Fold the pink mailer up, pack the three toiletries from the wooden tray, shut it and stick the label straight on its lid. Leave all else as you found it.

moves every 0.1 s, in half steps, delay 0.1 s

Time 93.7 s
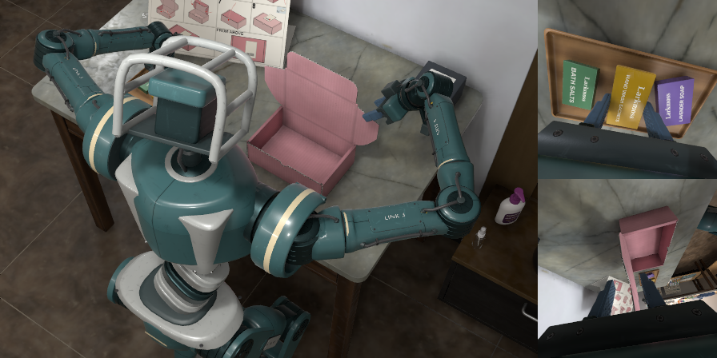C555 R552836534448577538441500419044e582802438 L420886597500600500579500438055e365804554

L522424486
L543446474
L561466461e525482515
L575482453
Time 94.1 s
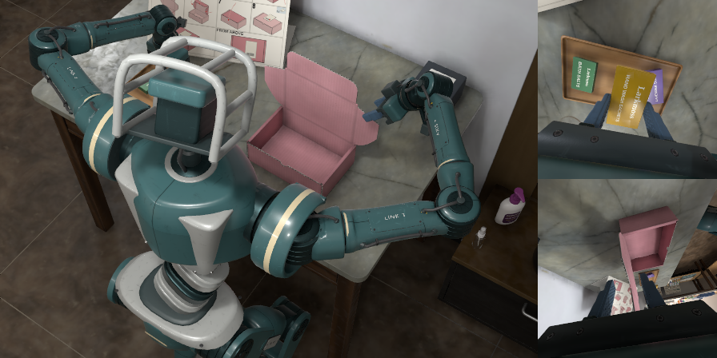C555 R552836534448577538441500419044e582802438 L425873594500600500579500439055e363801553

L582490449
L586496448500498500500
L586496448
L585496446e566488529
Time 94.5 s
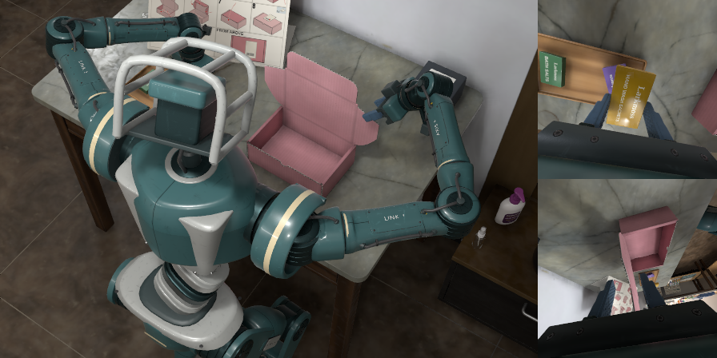C555 R552836534448577538441500419044e582803438 L442870583499600500579501439055e373798558

L583496447e567488527
L586494448e573488524
L585494446500498500500e578492522
L586494448e583492517
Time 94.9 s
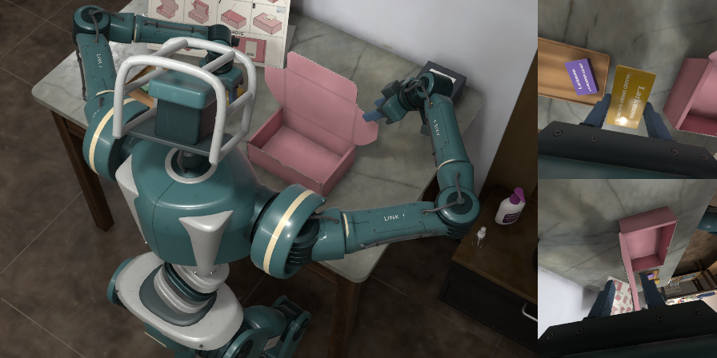C555 R552836534448577538441500419044e582803438 L463869569500600500580500439055e388796564

L586496448e583494513
L586494448e585494507
L585494446e587494502
L585494446499498498500e591498496
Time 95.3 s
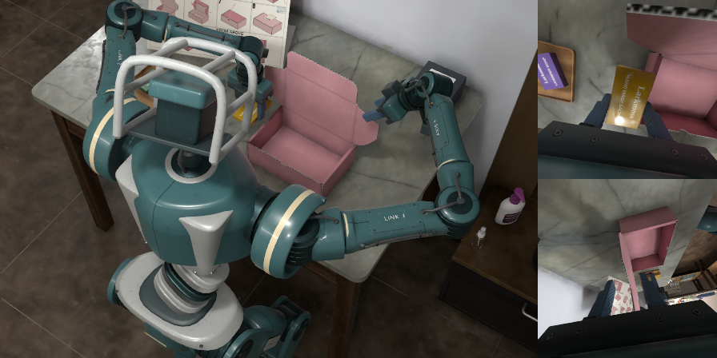C555 R552836534448577538441500419044e582803438 L482868558499600500580501440055e407795567

L582498449e586500491
L561516461
L538532476
R500500500 L519530489
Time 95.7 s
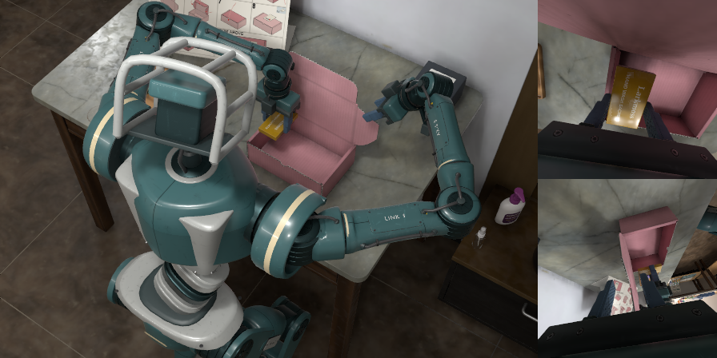C555 R552836534448577538441500419044e582802438 L497870548500600499581500441055e425795566

L511516495
L505506496
hold
hold
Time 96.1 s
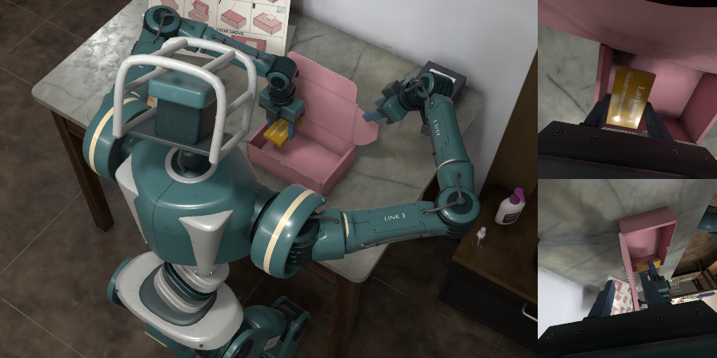C555 R552836534448577538441500419044e582802438 L499873546500600499581500441055e428798565

hold
L502534499
L504566498
L503576497
L503568497502500499500e515534495
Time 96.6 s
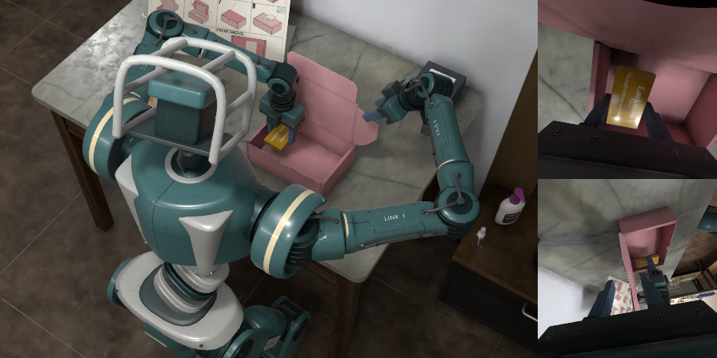C555 R552836534448577538441500419044e582802438 L499878546500600499580500441055e430802565

L504554498e517526494
L502540499500500500511e509520496
L500522500e504510498
hold
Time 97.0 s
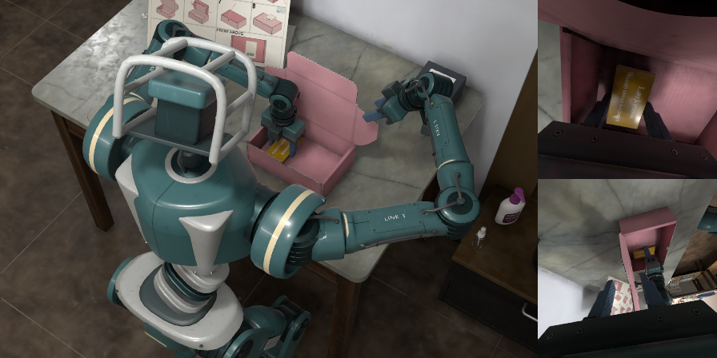C555 R552836534448577538441500419044e582802438 L500892546500600500581500441055e433808564

hold
hold
hold
L500468500
